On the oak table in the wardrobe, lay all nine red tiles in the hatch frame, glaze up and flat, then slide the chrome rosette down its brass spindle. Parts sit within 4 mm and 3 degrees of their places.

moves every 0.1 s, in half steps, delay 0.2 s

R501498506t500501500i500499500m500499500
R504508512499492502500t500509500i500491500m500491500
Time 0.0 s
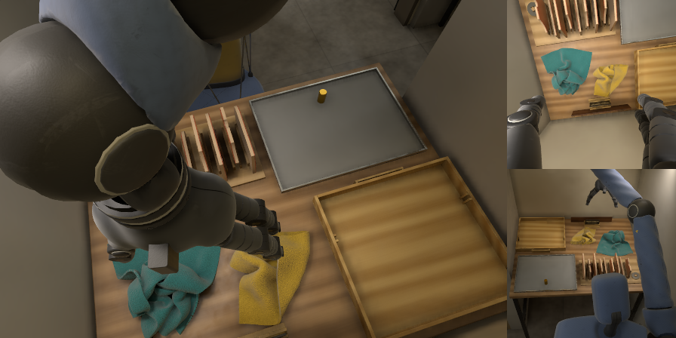C564 R480597271500600499600500509153t500408677i515590678m485590678e428521373

R512522522497478505500t500512500i500488500m500488500e479482503
R519534534493464507500t500511499i500489499m500489499e467468507
R525542545492454509500t500508499i500490499m500490499
R525540542493456507500t500506500i500489500m500489500
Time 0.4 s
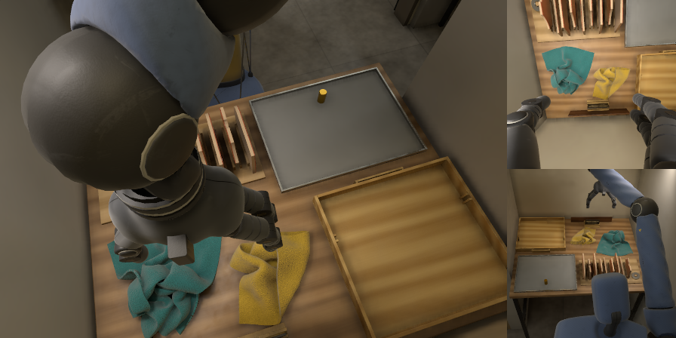C564 R482600274497600498598503520138t500419677i515579679m485579679e425518373

R519530529494468506500t500506500i500488500m500488500
R511516517496482502500t500506500i500488500m500488500e493506493
Rt500507500i500488500m500488500e498510492
R501498503t500508500i500488500m500488500
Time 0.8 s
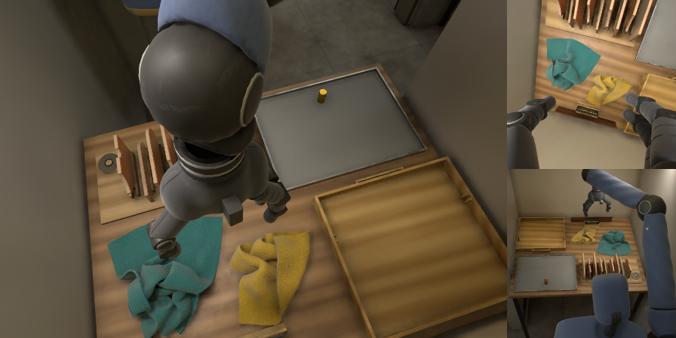C564 R486608281493599492588510546116t500427677i515566678m485566678e419513375

R501496503500500500500t500509500i500488500m500488500
Rt500509500i500488500m500488500
Rt500509500i500488500m500488500
Rt500510500i500488500m500488500
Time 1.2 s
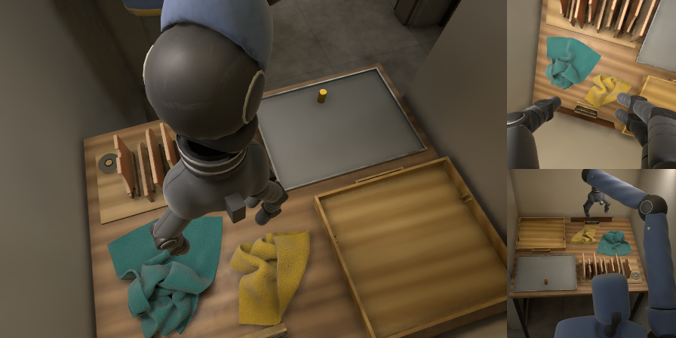C564 R486609281493599491587510548092t500437677i515551678m485551678e418513375

Rt500510500i500488500m500488500
R501496506t500511500i500488500m500488500
Rt500512500i500488500m500488500
R502496504t500512500i500488500m500488500
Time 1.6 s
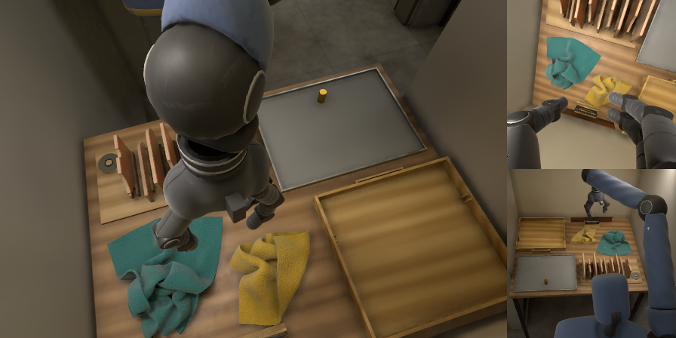C564 R486609281493599491587510547065t500449677i515537678m485537678e418513375

Rt500512500i500488500m500488500
Rt500512500i500495500m500495500
Rt500512500i500495500m500495500
Rt500513500i500496500m500496500
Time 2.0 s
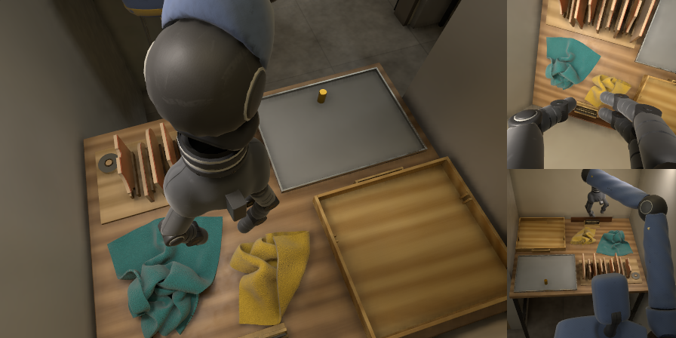C564 R486608281493599491587510547036t500464677i515522678m485522678e418512375

Rt500502499i500498499m500498499 B499505497
Rt500508497i500492498m500492498 B496514492
Rt500502500i500499500m500499500 B494525485
Rt500509498i500495499m500495499 B492536479
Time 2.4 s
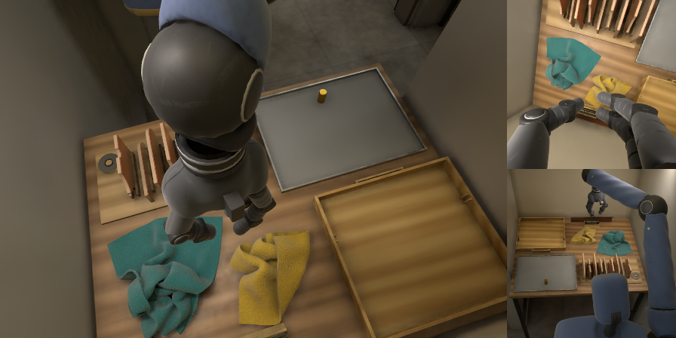C564 R486609281493599491588510547021t500475676i515518678m485518678e418512375

Rt500515495i500490496m500490496 B489545474
Rt500499501i500502501m500502501 B487552470
Rt500496503i500506502m500506502 B487557467
B486561464
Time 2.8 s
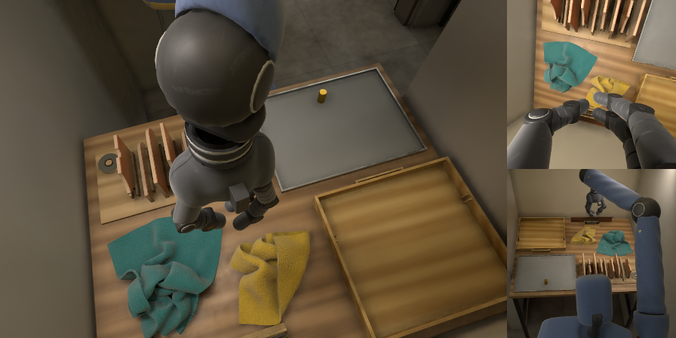C564 R488609284492599492591510541000t500488673i515510675m485510675e426513381

Rt500498501 B485564463
B485564463
B486561465
B487557468
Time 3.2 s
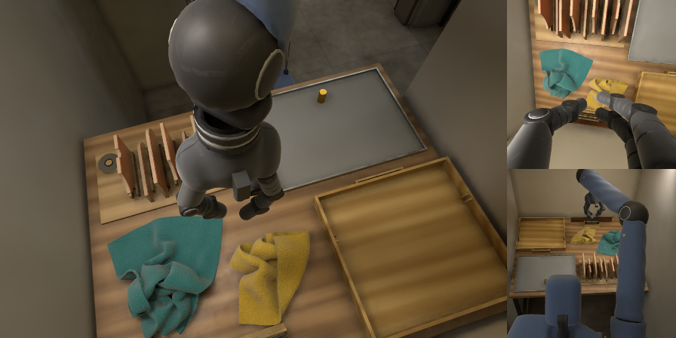C564 R489608288492599493595510531015t500481676i515518678m485518678e437513391

B488551471
B490543475
B492533480
B494523487
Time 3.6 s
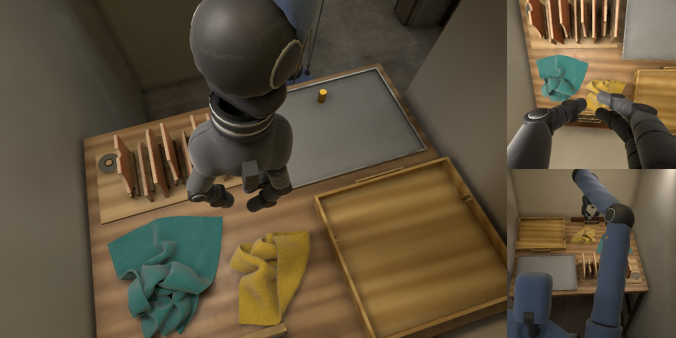C564 R492609291491599494597510521015t500481676i515518678m485518678e450513399

B497512494
B498506496
B494509493
B488518488
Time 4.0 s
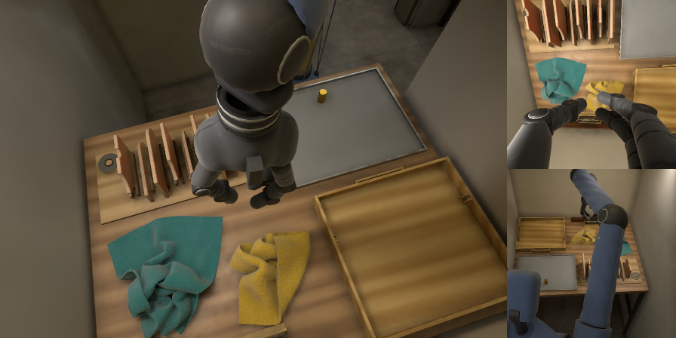C564 R493608292491599494598510518015t500481676i515518678m485518678e456513402

B483528482
B478536476
B474543472
B470549468
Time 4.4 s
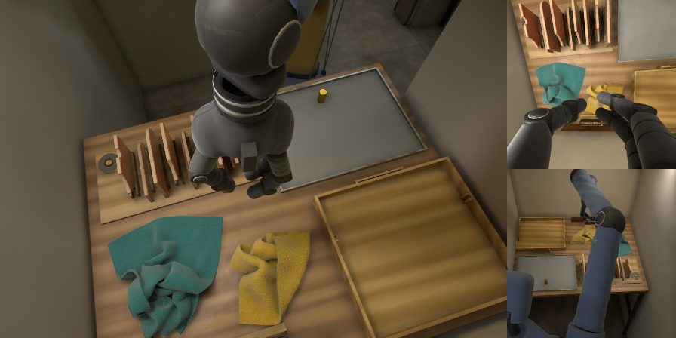C564 R493608297491599494599510514015t500481676i515518678m485518678e460512407

B468553465
B467556463
B466557463
B466556464
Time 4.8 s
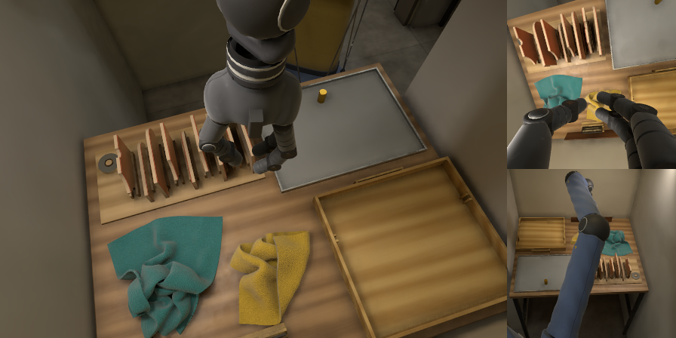C564 R495608308490599495599510504015t500481676i515518678m485518678e473512420

B468553466
B471548469
B474542472
B479535477
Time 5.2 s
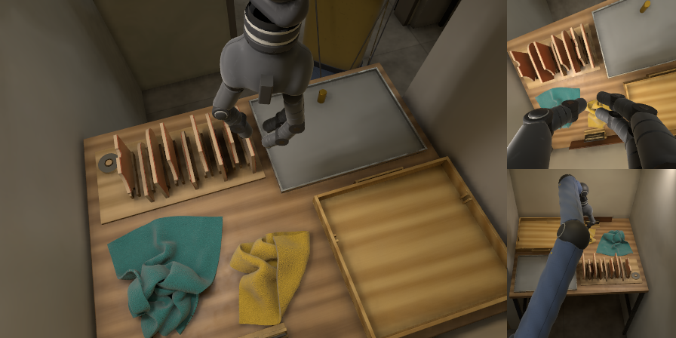C564 R499608319489599496599510493015t500481676i515518678m485518678e489513433

B484526483
B489517489
hold
hold
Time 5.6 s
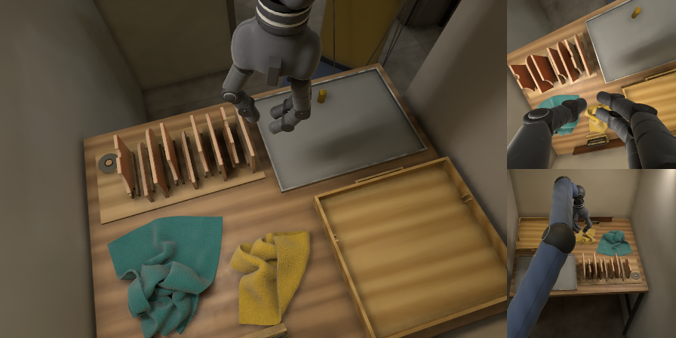C564 R502609326489599497599510487015t500481676i515518678m485518678e500513441

hold
hold
hold
hold
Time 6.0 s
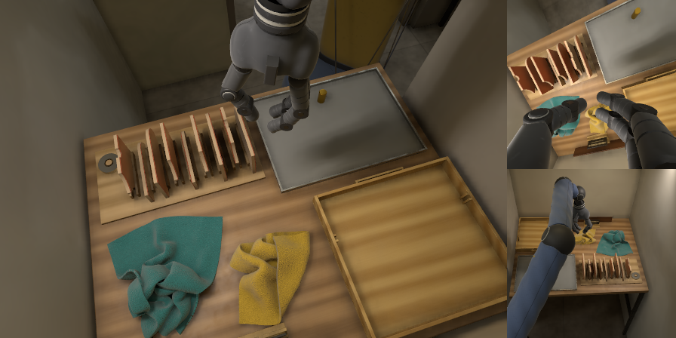C564 R501609326489599497599510486015t500481676i515518678m485518678e502513442

hold
hold
hold
hold
